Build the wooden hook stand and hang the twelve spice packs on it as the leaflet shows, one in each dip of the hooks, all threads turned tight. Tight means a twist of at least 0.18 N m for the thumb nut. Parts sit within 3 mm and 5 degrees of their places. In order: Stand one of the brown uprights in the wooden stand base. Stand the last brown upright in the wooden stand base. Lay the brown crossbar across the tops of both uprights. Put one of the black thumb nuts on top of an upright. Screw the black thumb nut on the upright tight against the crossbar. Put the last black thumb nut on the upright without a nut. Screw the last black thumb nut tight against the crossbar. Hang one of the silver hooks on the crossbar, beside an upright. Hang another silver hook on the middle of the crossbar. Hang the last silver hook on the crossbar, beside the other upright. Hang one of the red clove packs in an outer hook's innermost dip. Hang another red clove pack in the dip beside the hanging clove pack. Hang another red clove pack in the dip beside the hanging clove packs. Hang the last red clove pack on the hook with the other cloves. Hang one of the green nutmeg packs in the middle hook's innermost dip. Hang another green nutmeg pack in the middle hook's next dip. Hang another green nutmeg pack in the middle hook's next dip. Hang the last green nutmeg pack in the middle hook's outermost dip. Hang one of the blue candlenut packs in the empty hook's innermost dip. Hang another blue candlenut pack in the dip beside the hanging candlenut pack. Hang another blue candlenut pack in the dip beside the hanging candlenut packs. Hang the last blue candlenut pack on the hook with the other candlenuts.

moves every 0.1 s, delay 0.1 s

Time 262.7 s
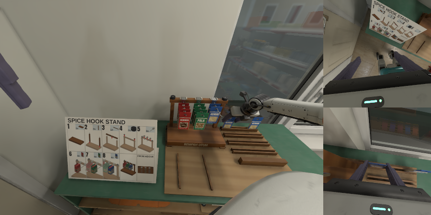C536 R612633391502587549600500495067e624548289 L424533286500600500587500549128e405483216 E470536

hold
hold
hold
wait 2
R500494501
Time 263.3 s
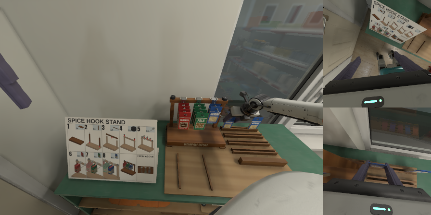C536 R612634391502587549600500495058e624548289 L424533286500600500587500549128e405483215 E470536

R499487500
R499477498
R497470495
R491471483
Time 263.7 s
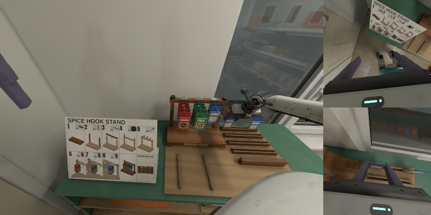C536 R612628391503587549600500495058e625548287 L424533286500600500587500549128e405483215 E470536

R485476472e510509472
R481479464e510511468
R478479460e508510469
R477479458e506508471
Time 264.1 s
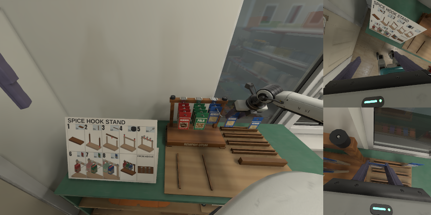C536 R607617382503587549600500495058e628552276 L424533286500600500587500549128e405484216 E470536

R476479457e504506474
R476479457e503506475
R476480458e502504478
R472482463e501502487
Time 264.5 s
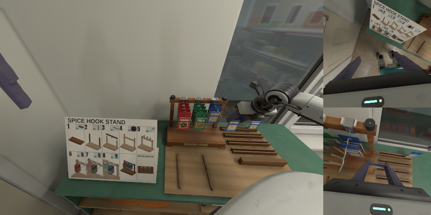C536 R597608364503587549600500494058e631555263 L424533286500600500587500549128e405483216 E470536

R467486470e499501501
R461491483e498496519
R460497494e496491532
R469501500
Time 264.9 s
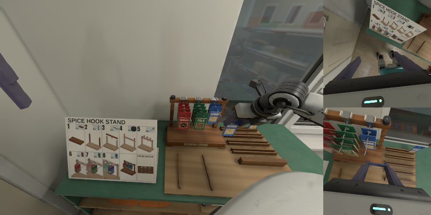C536 R582600349503587549600500494058e631555263 L424533286500600500587500549128e405483216 E470536

R481501501
R491500500
hold
R499500500
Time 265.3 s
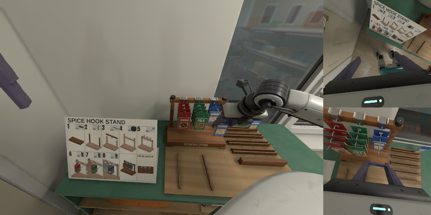C536 R572600349503587549600500494058e630552271 L424533286500600500587500549128e405483215 E470536

hold
hold
hold
R500500506
R500501514
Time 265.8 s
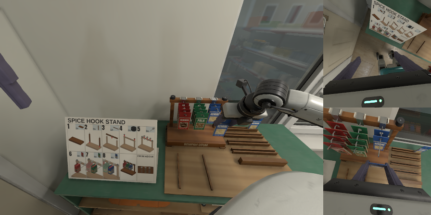C536 R572600349503587549600500495058e630552271 L424533286500600500587500549128e405483216 E470536

R501503522
R502504528
R501503531
R501501529
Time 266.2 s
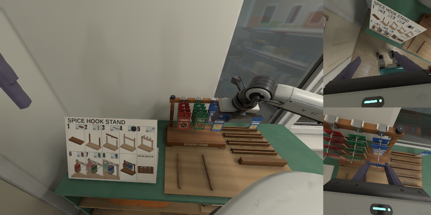C536 R573601358502588548600500495058e628550278 L424533286500600500587500549128e405483215 E470536

R501502520
R501504511501500500510
R501503505501500500509
hold
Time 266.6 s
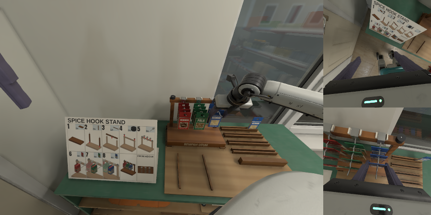C536 R573602368503587548600500495058e626548284 L424533286500600500587500549128e405483215 E470536

R500500500
hold
hold
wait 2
R500494498
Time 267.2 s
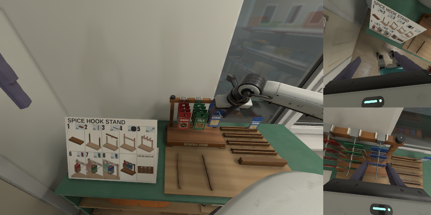C536 R573602368503587549600500495067e626548284 L424533286500600500587500549128e405483215 E470536

R499487495
R499475490
R500466487e500506498
R504467488e501505497
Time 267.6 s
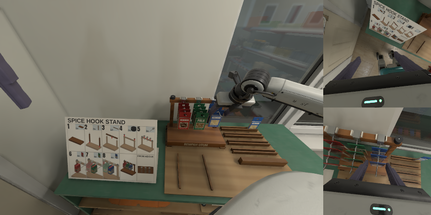C536 R573598366502587549600500495067e626548283 L424533286500600500587500549128e405483215 E470536

R511474492e501503496
R524487499
R536498506
R545504511
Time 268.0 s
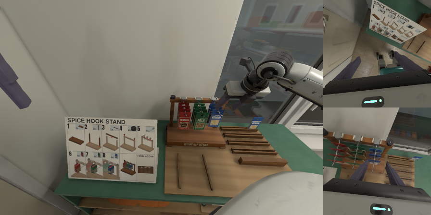C536 R576585362502587549600500495067e628550279 L424533286500600500587500549128e405483216 E470536

R550507512e504510480
R551508511e503511482
R551510512e502507486
R551514512e502504488
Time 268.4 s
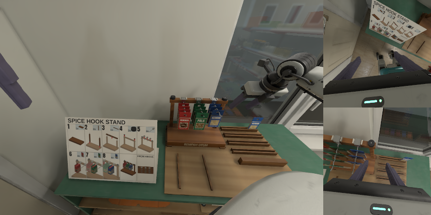C536 R599588367502587548600501495067e629555271 L424533286500600500587500549128e405483215 E470536

R549517511e501503492
R547521510e501502493
R546524511e500502497
R545527510500501499500e499504502
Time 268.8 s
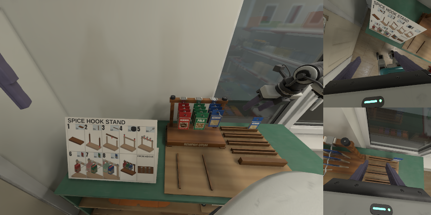C536 R621595371502588548600501495067e630556267 L424533286500600500587500549128e405483215 E470536

R544528510
R543528511
R542528511
R536528512
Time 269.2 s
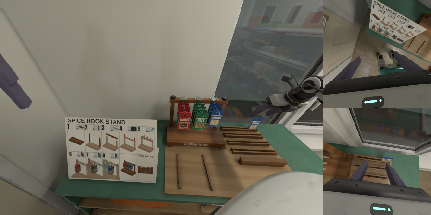C536 R641608376502588548600501494067e629557269 L424534286500600500587500549128e405483215 E470536

R528527512e495502517
R517521511e495503515
R506514509e497499511
R501506505
